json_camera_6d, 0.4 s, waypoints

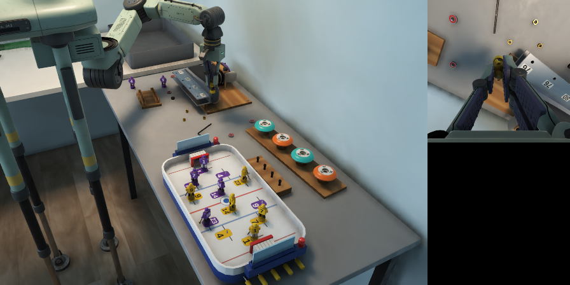R -5 -247 1475, 0 81 59, -88 -28 39, 12. Base. Camera 1608, 0 -81 -59
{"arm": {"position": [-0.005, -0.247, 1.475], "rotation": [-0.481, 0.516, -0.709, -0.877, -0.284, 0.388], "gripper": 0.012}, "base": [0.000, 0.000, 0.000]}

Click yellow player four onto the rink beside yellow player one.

{"arm": {"position": [0.000, -0.195, 1.470], "rotation": [-0.481, 0.512, -0.712, -0.877, -0.280, 0.390], "gripper": 0.000}, "base": [-0.002, -0.002, 0.000]}
